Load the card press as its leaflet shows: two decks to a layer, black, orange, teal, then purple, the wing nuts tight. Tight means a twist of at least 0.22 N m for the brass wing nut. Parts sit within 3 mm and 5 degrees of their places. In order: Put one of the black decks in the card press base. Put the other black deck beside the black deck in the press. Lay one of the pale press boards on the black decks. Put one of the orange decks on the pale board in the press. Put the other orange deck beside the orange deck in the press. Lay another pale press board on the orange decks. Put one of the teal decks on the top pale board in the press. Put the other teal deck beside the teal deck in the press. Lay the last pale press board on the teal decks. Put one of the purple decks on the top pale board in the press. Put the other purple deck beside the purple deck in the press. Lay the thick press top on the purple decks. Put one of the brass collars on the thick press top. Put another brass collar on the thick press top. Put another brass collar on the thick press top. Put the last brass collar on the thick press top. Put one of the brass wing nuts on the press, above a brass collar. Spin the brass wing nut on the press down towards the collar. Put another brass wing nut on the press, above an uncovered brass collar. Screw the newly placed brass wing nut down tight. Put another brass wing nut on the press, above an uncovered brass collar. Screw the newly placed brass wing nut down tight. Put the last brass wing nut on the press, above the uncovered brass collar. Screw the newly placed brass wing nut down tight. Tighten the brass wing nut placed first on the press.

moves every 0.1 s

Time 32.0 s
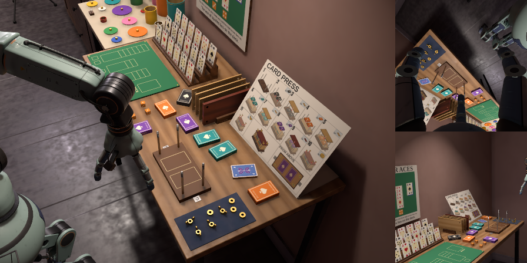C545 R452696415501600500426501567142t500418647i571541647m429541647e369617436

hold
B503501498
B510504494
B519508489
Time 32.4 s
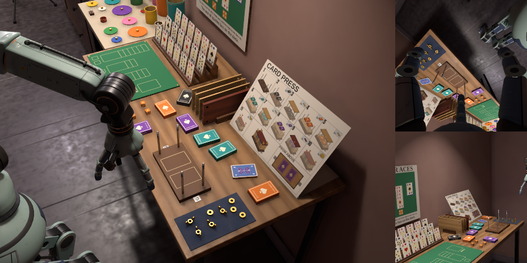C545 R453696416501600500427500568142t500418647i571541647m429541647e370617438

B529511483
B538514477
B545517472
B552520468
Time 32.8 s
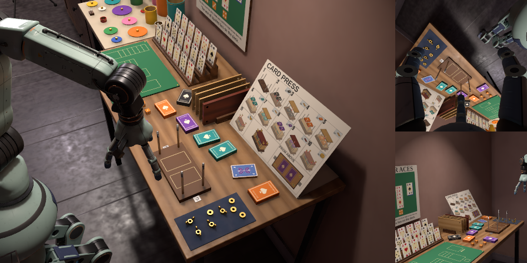C545 R458696426501600500432500574142t500418647i571541647m429541647e376617452

B557521466
B561522464
B563523462
B563523462
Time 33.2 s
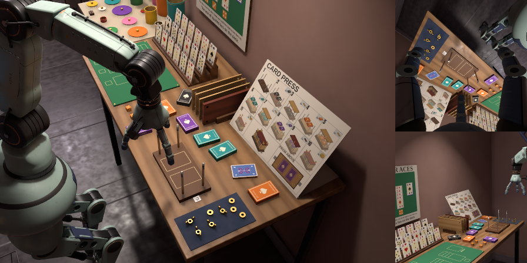C545 R468696440500600500441501581142t500418647i571541647m429541647e389617474

B562523462
B559522464
B555520467
B550518470
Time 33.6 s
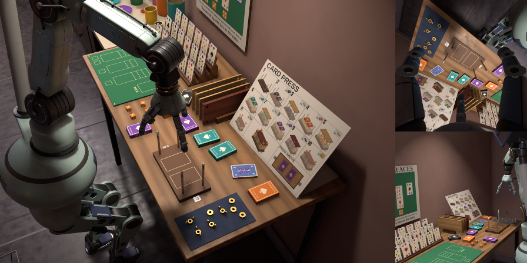C545 R479696452500600499450501586142t500418647i571541647m429541647e404617495

B543516474
B536514478
B527511483
B517507489
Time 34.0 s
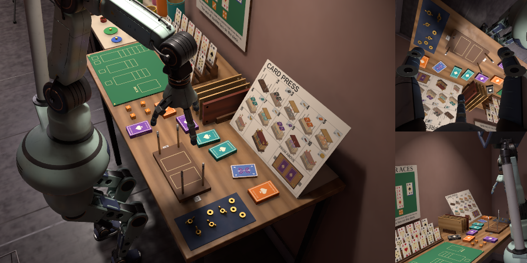C545 R485696459500600499455501589142t500418647i571541647m429541647e414617507

B508503495
hold
hold
hold
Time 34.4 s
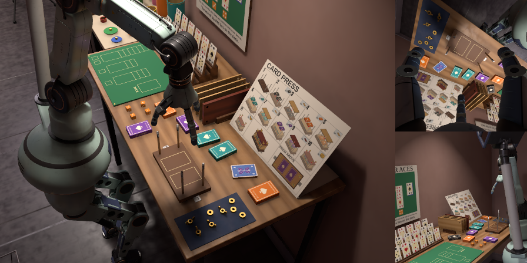C545 R485696458500600500456501590142t500418647i571541647m429541647e416617509

hold
R500502507500499500500t500503500i497498500m503498500
R500505514500498500500t500512500i490494500m510494500
R500508527500495501500i490494500m510494500
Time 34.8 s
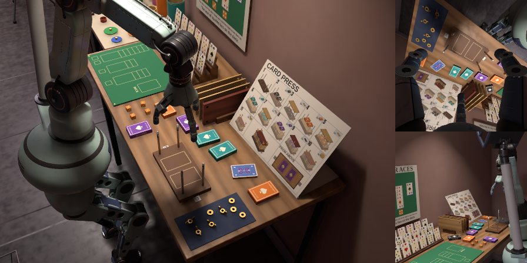C545 R486698463500600499453501589131t500426647i564537647m436537647e415617510

R500511539499493501500t500510499i491495499m509495499
R499514547499492501500t500506500i491495500m509495500
R499515550500491501500t500505500i490495500m510495500
R499516552500491501500t500505500i491495500m509495500
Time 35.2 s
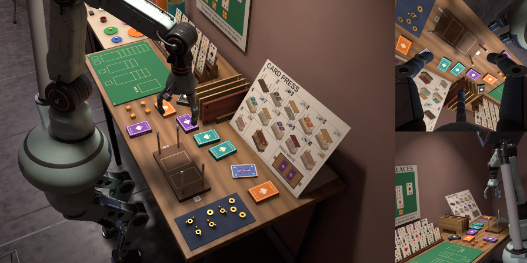C545 R485704484498600498443501582107t500435647i552530647m448530647e409616515

R500517553500491501500t500507500i496498500m504498500
R500516553500491501500t500508500i497498500m503498500
R499516552501491501500t500499500i496497500m504497500
R499517552501491500500t500509500i481489498m519489498
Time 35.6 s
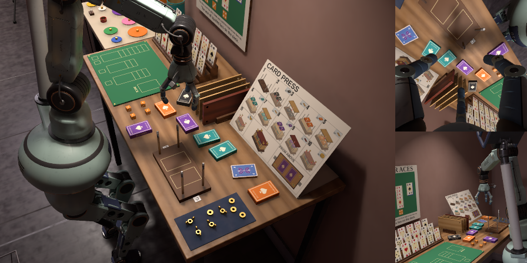C545 R484711507497600496432501573095t500441647i546527647m454527647e406615518

R500516552500491500500t500503500i499500500m501500500
R500516553500491501500t500503500i505503500m495503500
R500517553500491501500
R500517553500491501500
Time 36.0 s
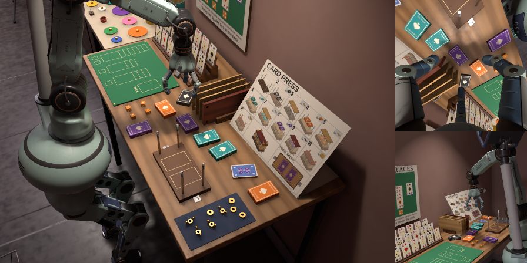C545 R484718529497600494422501563093t500445647i547527647m453527647e409616519

R500516553501491501500
R500516552501491501500
R500517552500491501500
R500517553500491500500
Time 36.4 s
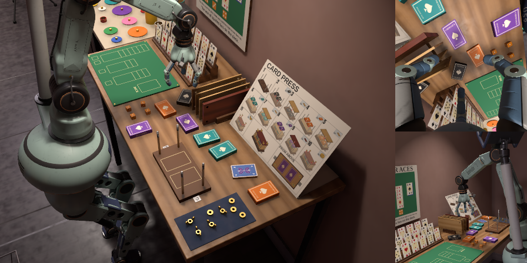C545 R483725552496600493414501552094t500445647i548528647m452528647e417619524

R500517553500491500500
R500518549500491500500
R500523544500491501500
R501532533500491501500
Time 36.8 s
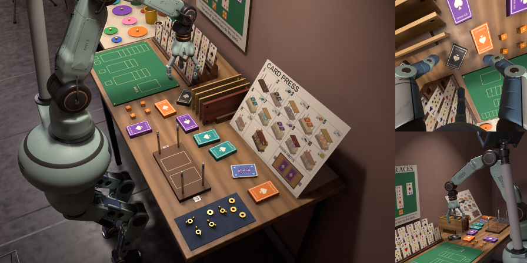C545 R483734572496599491408500539094t500445647i548528647m452528647e425624534

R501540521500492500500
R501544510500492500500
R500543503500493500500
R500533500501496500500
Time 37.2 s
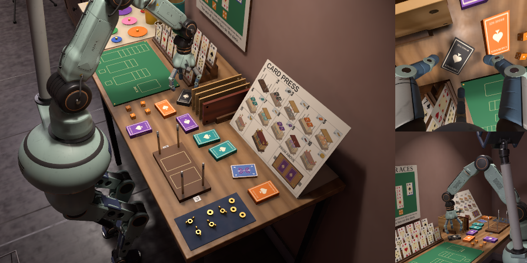C545 R483753576497599489404500529094t500445647i548528647m452528647e434631542

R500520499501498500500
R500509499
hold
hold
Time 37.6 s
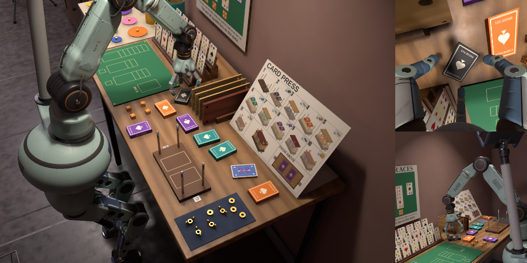C545 R483756576497599490404500528094t500445647i548528647m452528647e436633544

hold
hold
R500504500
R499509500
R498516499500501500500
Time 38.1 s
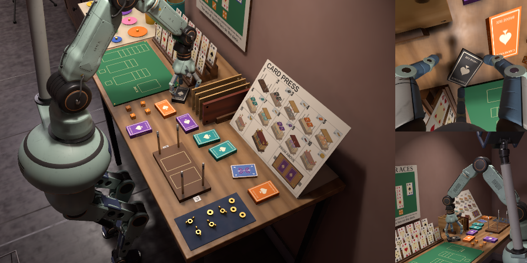C545 R483758576497599490404500528094t500445647i548528647m452528647e437634545

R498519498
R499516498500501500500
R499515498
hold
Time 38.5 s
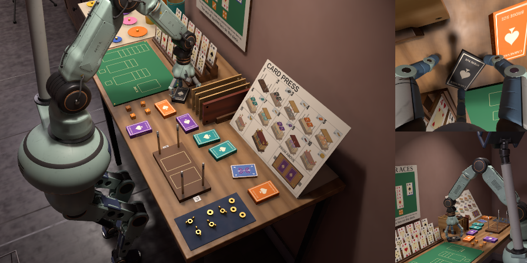C545 R482762576497600494404499529094t500445647i548528647m453528644e438635545

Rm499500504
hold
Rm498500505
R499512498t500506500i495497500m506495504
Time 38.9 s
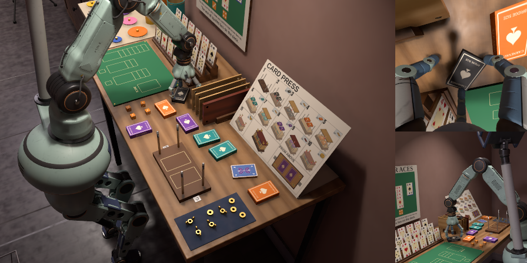C545 R483762576497600495404499529093t500445647i548528647m454528644e438635544

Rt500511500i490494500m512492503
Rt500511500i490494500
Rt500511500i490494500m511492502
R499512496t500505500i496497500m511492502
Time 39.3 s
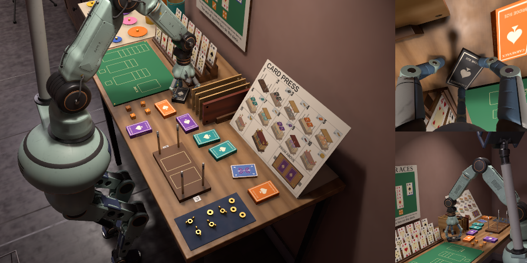C545 R483762577497600496404499529075t500458647i537521647m456527645e438635544

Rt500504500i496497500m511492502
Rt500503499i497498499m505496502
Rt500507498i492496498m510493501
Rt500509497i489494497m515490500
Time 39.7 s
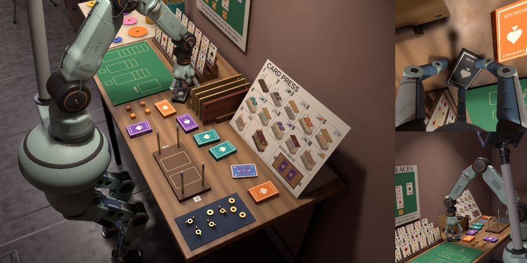C545 R483762577497600496404499529068t500463646i532518646m455527644e438635544

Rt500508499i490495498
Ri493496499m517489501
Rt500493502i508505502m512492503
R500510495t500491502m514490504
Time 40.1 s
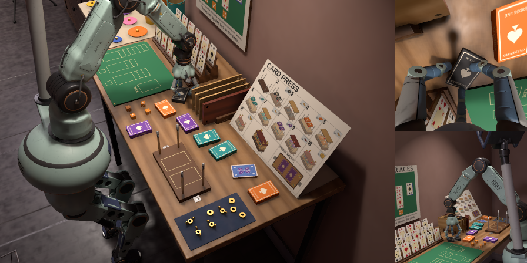C545 R482762577497600496404499529058t500469645i524514645m456527644e438635545

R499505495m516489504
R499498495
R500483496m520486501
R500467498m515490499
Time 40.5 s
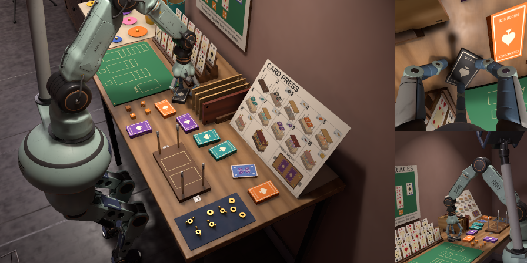C545 R482759575497600492404499529058t500462647i533519646m469517648e437634544

R499455495m501500499
R498454489498502500500m495504499
R498459478499504500500m493505500
R497466468499506500500m495503500
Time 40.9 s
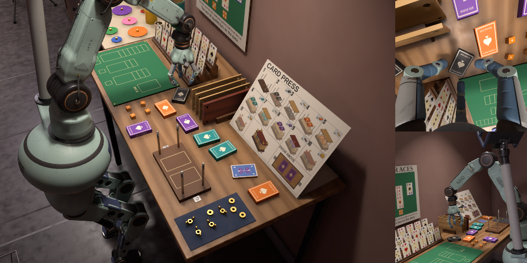C545 R482740570497600491405500532058t500462647i533519646m470517647e427625536

R497471459499509501500
R498476455500511501500
R501482452500512500500
R504488449499512500500
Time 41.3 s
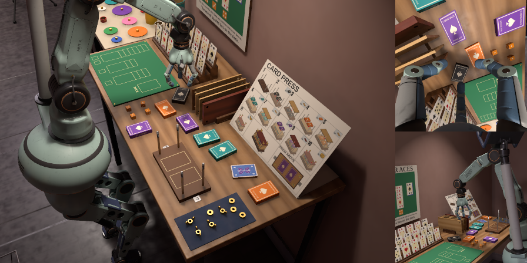C545 R481729551496600492411500546060t500462647i533519646m467519647e418619526

R506492449499512501500
R508494448499512501500
R508495447499512500500
R508496447499512500500
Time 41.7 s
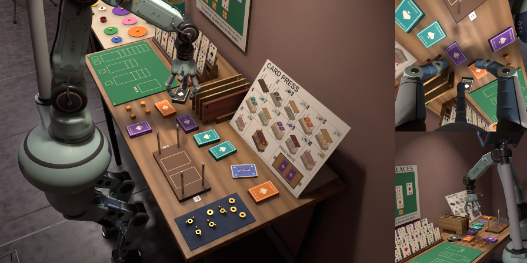C545 R484726529494600493421499562060t500462647i533519646m467519647e416618521

R508496447499512500500
R508497447499512500500
R507499447499512500500
R506504449499511500500
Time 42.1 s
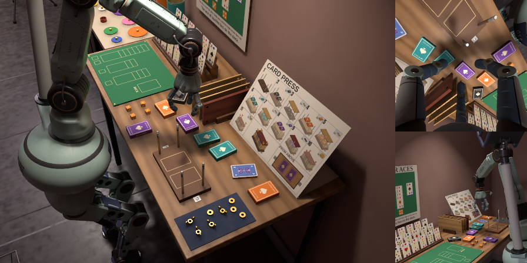C545 R488725506492600494434499575060t500462647i533519646m467519647e418618517

R503512450499512500500
R501519452499512500500
R499523452499511500500
R499526453499510500500
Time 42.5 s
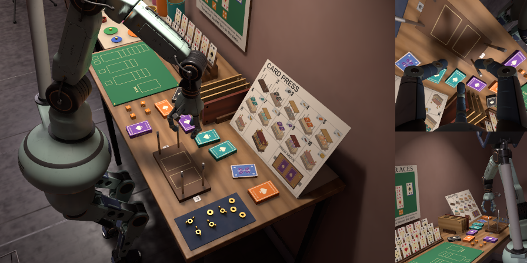C545 R488731485491599496448499585060t500462647i533519646m467519647e425621511

R499529456499507499500
R499532461499505499500
R498534472
R499534482
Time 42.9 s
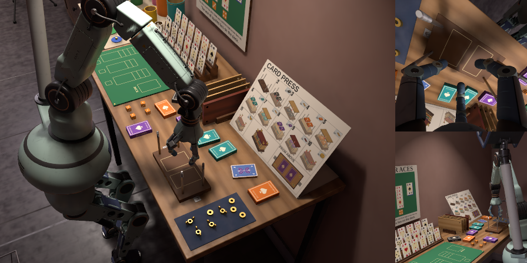C545 R487745469491599496455499589060t500462647i533519646m467519647e435626503

R500526491
R500518497
R500509500
hold
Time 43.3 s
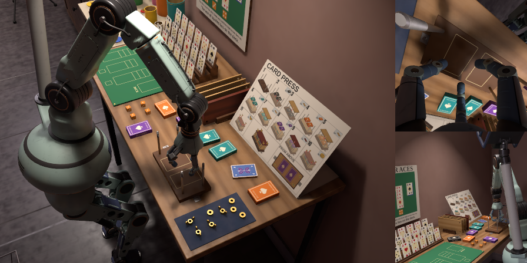C545 R487753467491599496455500589060t500462647i533519646m467519647e440629500

hold
hold
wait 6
R500495501500502500500t500489500i509505501m491506500
R499490504500506500500t500486500i512507501m488507500
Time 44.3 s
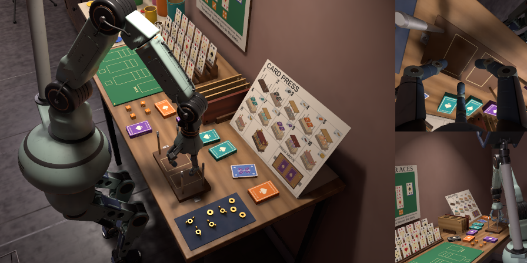C545 R487752467491599496456500590064t500459647i535520646m465520647e439629501

R497487513500514500500
R495488524500521499500
R493494537500528499500
R491500547500532499500
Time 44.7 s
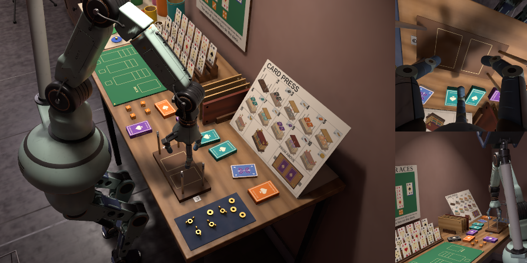C545 R485748477491600498484501599087t500448647i544526647m456525647e434625506

R490505552501534499500
R490507553501534499500
R490507553500534499500
R492506554500534499500
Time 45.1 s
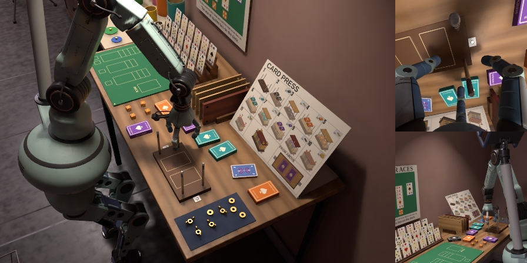C545 R481750499494600501534501594087t500448647i544526647m455525647e429622513

R494506555500534499500
R496506555500534499500
R499505555500534499500
R500505554500534499500
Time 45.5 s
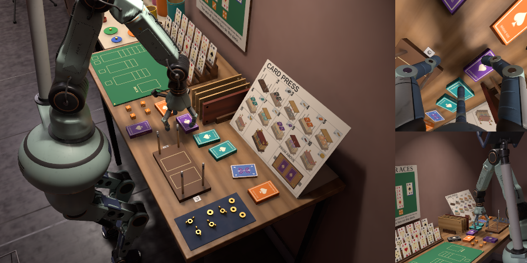C545 R479753523497600502576501565087t500448647i544526647m455525647e427622520

R500505555500534499500
R500505555499534499500
R501505555499534499500
R502505556500534499500
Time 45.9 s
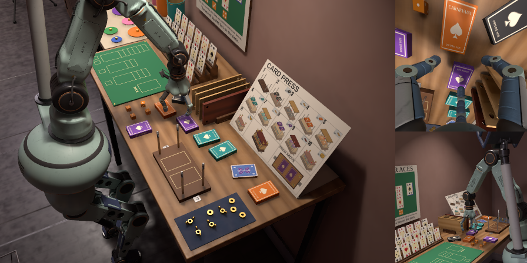C545 R479755547500600501598500519087t500448647i544526647m455525647e428624528

R504503555500531500500
R507501553500527500500
R510501547500519500500
R511502538500510500500
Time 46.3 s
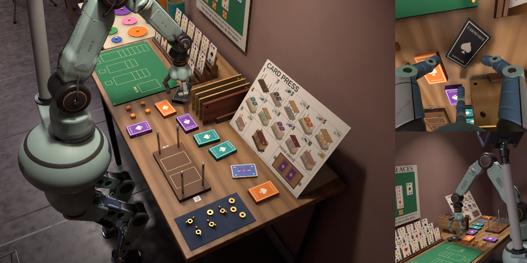C545 R481755569500600500598500480087t500448647i544526647m455525647e432628537

R509503525501505500500
R505504514
R503502506
hold
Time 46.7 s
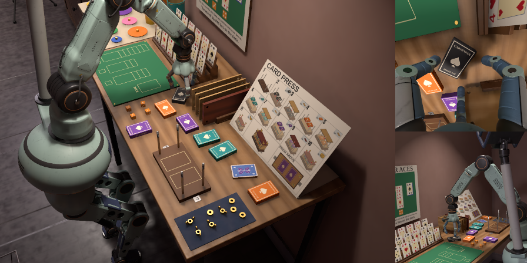C545 R484757577500600501597500475087t500448647i544526647m455525647e435631541

hold
hold
hold
R499504500
R498509499
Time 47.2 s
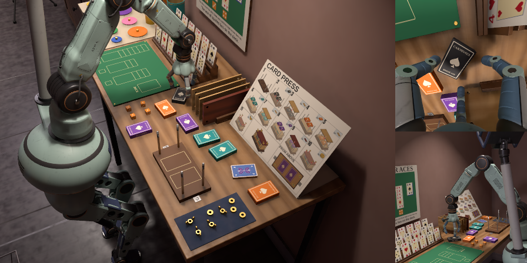C545 R484757577500600501597500475087t500448647i544526647m455525647e435632541

R498516499
R498520500
R499517500500501500500
R500510500
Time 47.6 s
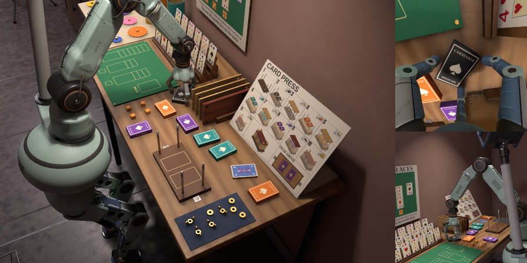C545 R483765577500600501597500475087t500448647i544526647m455525647e438635544

R500504500
R500502500
hold
R500500500
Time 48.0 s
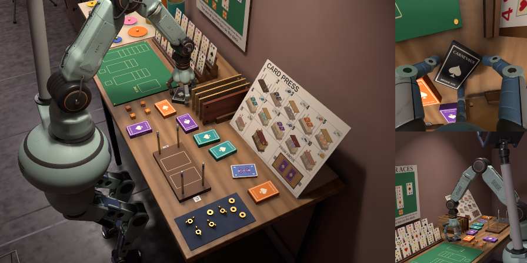C545 R483766577500600501597500474087t500448647i544526647m455525647e439635544

Rt500506500i495497500m505497500
Rt500512500i490494500m510494500
Rt500512500i490494500m510494500
Rt500501499i499499499m501499499
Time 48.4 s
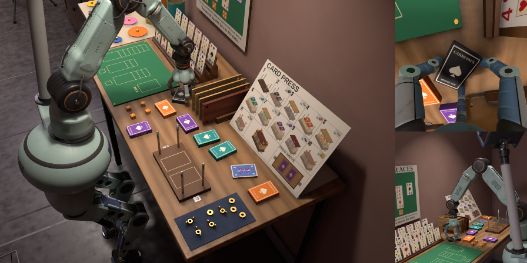C545 R483766577500600501597500474076t500453647i538524647m461524647e439635544

Rt500504499i497496499m503496499
Rt500509498i493493498m507493498
R500499500m508493498
R500494499t500513498i491492498m509492498
R500487497i493491498m506493499
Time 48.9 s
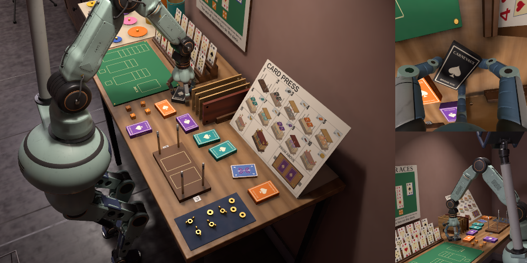C545 R483764576500600501597500474070t500453647i535523646m466521646e438635544

R500477490t500512498m504493499
R500469481i495490498m502493499
R501465472499503500500
R501463465499505500500
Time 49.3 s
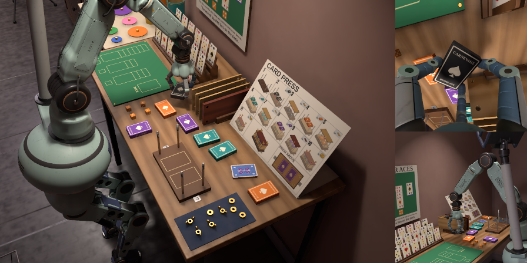C545 R483751567500600501596500472070t500453647i535523646m466521646e432628536

R501463462500507500500i496489498m502493499
R501463461500509501500
R501463461499510501500
R501464460499511500500i497490499m501493500
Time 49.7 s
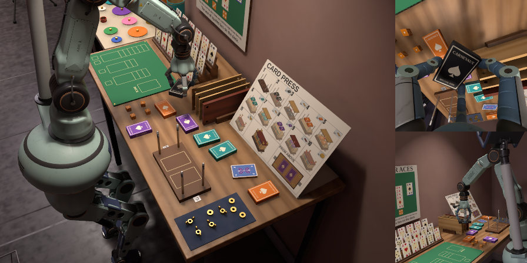C545 R484735550500600501591500459070t500452647i535522646m466521646e420620526

R503467459499511500500
R504471457499511501500m500492499
R507477454499511501500
R509483452499511500500
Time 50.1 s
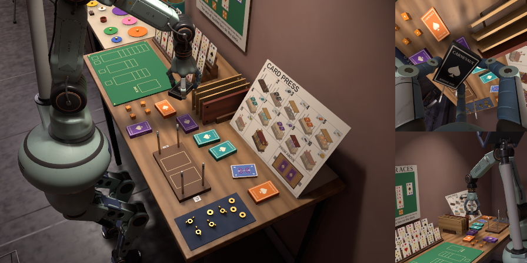C545 R486723531500600501583500445070t500452646i536522646m466520646e412617520

R510487450499510500500
R511489449499510500500
R511492449499511500500
R509496450499511500500
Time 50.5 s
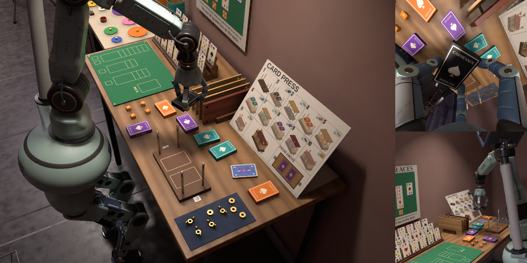C545 R491719509501600501574500433070t500452646i535522646m466520646e413617517

R506505451499511500500
R504515454499511500500
R501525456499511500500
R499531457499510500500
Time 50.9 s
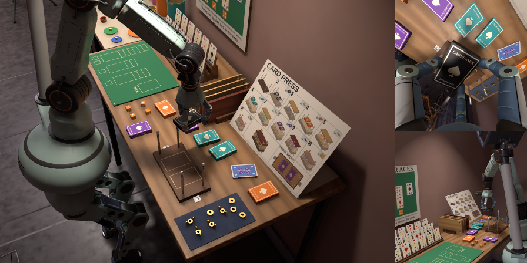C545 R492726490501600501562500422070t500452646i535522646m466520646e420619514

R498534458499510500500
R498535458499511500500
R498534458499510500500
R498534459499509500500
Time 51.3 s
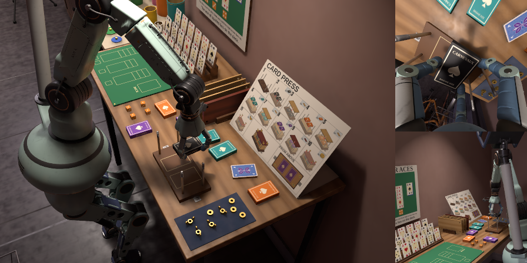C545 R491741472500600501550501413070t500452646i535522646m466520646e430623506

R498533464500506500500
R498531470500503500500
R499523480499502500500
R499515489
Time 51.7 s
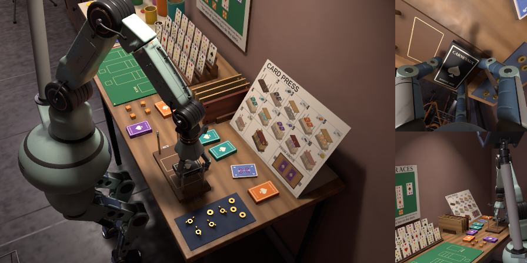C545 R490752460500600501545501411070t500452646i535522646m466520646e439629497

hold
R500502499
hold
hold
hold
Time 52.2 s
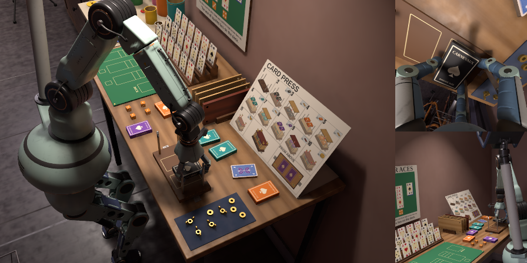C545 R490753460500600500545500411070t500452646i535522646m466520646e440630496

R500502500500499500500
R499505500
R497510500501499501500
R496514500501498501500
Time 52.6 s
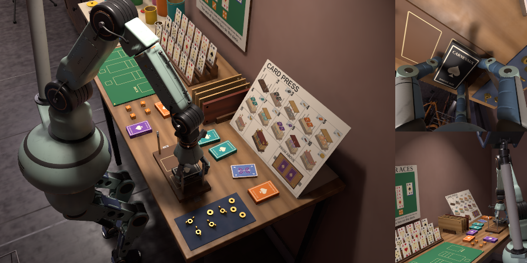C545 R489757460499600501546501411070t500452646i535522646m466520646e441631496

R497514500
R498513500
R498509500
R500505500
